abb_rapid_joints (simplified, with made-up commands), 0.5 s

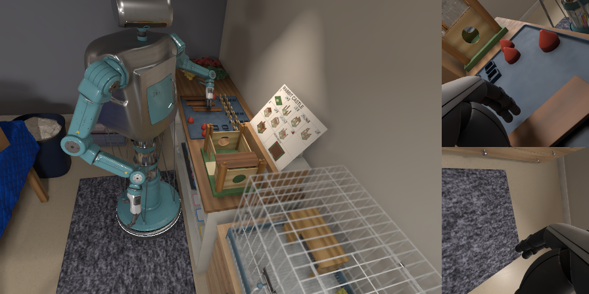R joints -22 22 -16 94 -15 -76 52, 156 -361 732, -53 -18 -83, 74 -57 -35, 96, tips 15 -12 123, 21 106 124, 4 106 125. L joints -30 47 33 54 99 -80 -120, 125 592 845, 0 0 -100, -58 81 0, 57, tips 15 -11 124, 21 -83 125, 4 -83 125. Torso joints 449. Base. Camera 678 -838 1774, -20 73 -65, 91 38 15
T_ROB_R: MoveAbsJ [-21.6,22.3,-16.3,94.3,-15.0,-75.6,52.4], v10, fine, tool0;
T_ROB_R: g_MoveTo 96.0;
T_ROB_R: Set_thumb [15.1,-12.0,123.1];
T_ROB_R: Set_index [21.2,105.6,124.3];
T_ROB_R: Set_middle [4.1,106.3,125.3];
T_ROB_L: MoveAbsJ [-29.7,46.9,32.9,54.0,98.8,-80.1,-119.5], v10, fine, tool0;
T_ROB_L: g_MoveTo 57.5;
T_ROB_L: Set_thumb [15.1,-10.7,124.3];
T_ROB_L: Set_index [21.1,-83.4,125.0];
T_ROB_L: Set_middle [4.1,-82.9,125.1];
Set_torso [448.6];
Set_base [0.0,0.0,0.0];

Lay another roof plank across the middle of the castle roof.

T_ROB_R: Set_thumb [15.0,-12.0,123.1];
T_ROB_R: Set_middle [4.0,106.3,125.3];
T_ROB_L: MoveAbsJ [-23.9,46.6,29.4,46.5,97.4,-79.6,-123.9], v60, fine, tool0;
T_ROB_L: g_MoveTo 57.8;
T_ROB_L: Set_thumb [15.2,-10.7,124.3];
T_ROB_L: Set_index [21.1,-83.6,125.0];
T_ROB_L: Set_middle [4.1,-83.1,125.1];
Set_base [0.2,-0.2,0.0];
